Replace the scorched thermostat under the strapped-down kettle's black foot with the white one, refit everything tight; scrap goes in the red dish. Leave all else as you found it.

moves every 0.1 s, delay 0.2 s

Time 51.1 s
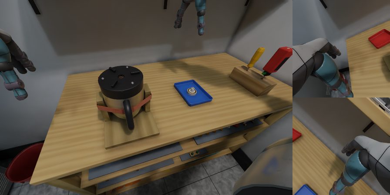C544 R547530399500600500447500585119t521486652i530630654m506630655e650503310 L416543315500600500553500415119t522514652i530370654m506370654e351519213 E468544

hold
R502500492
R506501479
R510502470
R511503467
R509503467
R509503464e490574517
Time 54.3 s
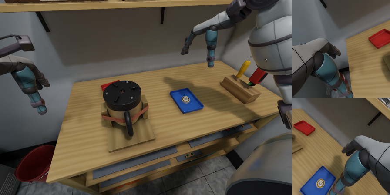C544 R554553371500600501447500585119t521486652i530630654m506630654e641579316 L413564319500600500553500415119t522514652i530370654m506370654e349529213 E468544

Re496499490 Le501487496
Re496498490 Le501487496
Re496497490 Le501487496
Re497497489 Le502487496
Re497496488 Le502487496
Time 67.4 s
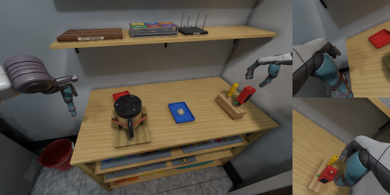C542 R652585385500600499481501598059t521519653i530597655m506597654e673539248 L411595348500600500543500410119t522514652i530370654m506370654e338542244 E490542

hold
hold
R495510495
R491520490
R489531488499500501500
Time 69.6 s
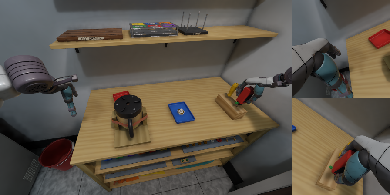C542 R649612380500600499481500598045t521525653i530590655m506591654e674540245 L411596348500600500543500410119t522514652i530370654m506370654e338542244 E490542

Rt500505500
Rt500505500
Rt500505500
Rt500500499i500499500
Rt501514497i500489498m500495499
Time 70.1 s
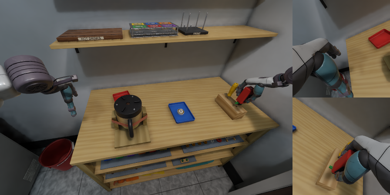C542 R649613380500600499481500598041t522531654i530592655m506593654e674540245 L411596348500600500543500410119t522514652i530370654m506370654e338542244 E490542

Rt503528491i500479495m500490497
Rt504539485i500473492m500486496
hold
Ri499473492
Rt504537486
hold
R500498500
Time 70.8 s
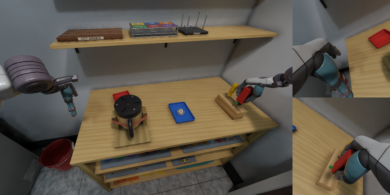C542 R649613380500600499481500598036t522534653i530590655m506591654e674540245 L411596348500600500543500410119t522514652i530370654m506370654e338542244 E490542

R500489500
R500479500
R500469500
R499462500
R494451499
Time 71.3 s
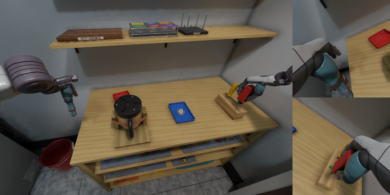C542 R649609380500600499481501598036t521534653i529590654m506591654e674540244 L411596348500600500543500410119t522514652i530370654m506370654e338542244 E490542

R487446497e501501499
R469458493500499500500e501501500
R451477489500498500500e501501501
R438487487500497500500e499499504
R435490485499497500500e499500507
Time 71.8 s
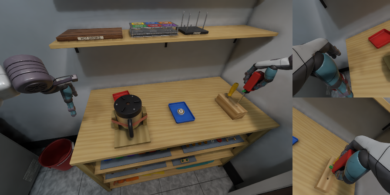C542 R643586379500600500481500598036t521534653i529590654m505591654e674539243 L411595348500600499543499410119t522514652i530370654m506370654e338542244 E490542

R435489485499497500500
R435488486500497501500
R435488486500497501500
R436488485499497501500
R435489485
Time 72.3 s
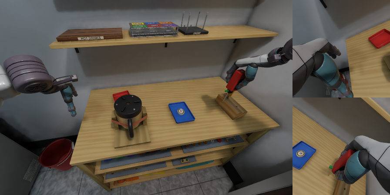C542 R610581371500600500476500597036t521534653i529590654m505591654e674539247 L411595348500600500543500410119t522514652i530370654m506370654e338542244 E490542

R435489485499498501500
R435488486500497501500e490494536
R436487486500497500500e488491539
R436485485500497500500e484489543
R436486485499497501500e482490545
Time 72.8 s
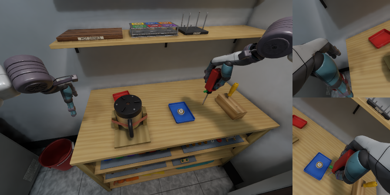C542 R577575363499600499472501596036t521534653i529590654m505591654e670537262 L411596348500600500543500410119t522514652i530370654m506370654e338542244 E490542

R436486485499497501500e477489548
R436485486500497500500e473488551
R436484485500497500500e468484552
R436486485499497501500e462482552
R436486485500497501500e460482550
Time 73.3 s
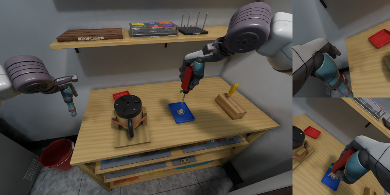C542 R544568355499600499467501594036t521534653i529590654m505591654e658531286 L411595348500600500543500410119t522514652i530370654m506370654e338542244 E490542

R436485485500497501500e454483550
R436486485500497500500e449481549
R436486486500497500500e445480546
R437487486e443481542
R441488486500498501500e444482535
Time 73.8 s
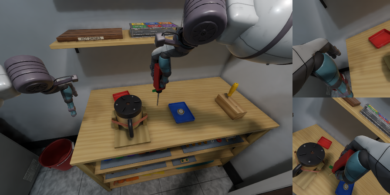C542 R511561347499600498462501593036t521534653i529590654m505591654e636522313 L411595348500600500543500410119t522514652i530370654m506370654e338542244 E490542

R454496489500498501500e456488525
R470503492
R487503496500499501500
R497500499
hold
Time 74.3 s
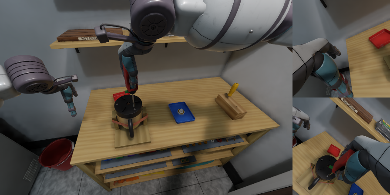C542 R484558341499600498459501591036t521534653i529590654m505591654e611515329 L411596348500600500543499410119t522514652i530370654m506370654e338542244 E490542

hold
R505501502
R509502504501500499500
R508501503
hold
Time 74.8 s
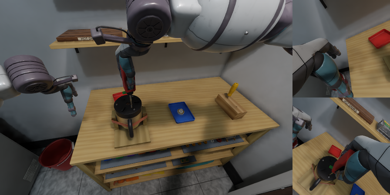C542 R484559341498600498459501591036t521534653i529590654m505591654e611515329 L411595348500600500543500410119t522514652i530370654m506370654e338542244 E490542

hold
hold
hold
hold
R500501500
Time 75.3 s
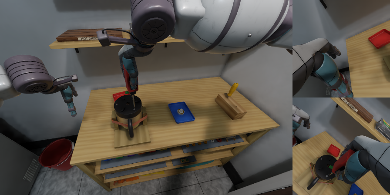C542 R486559342499600499459501591036t521534653i529590654m505591654e612516328 L411595348500600500543500410119t522514652i530370654m506370654e338542244 E490542

R500503500
R500504500
R500503500
R500503500
R500503500
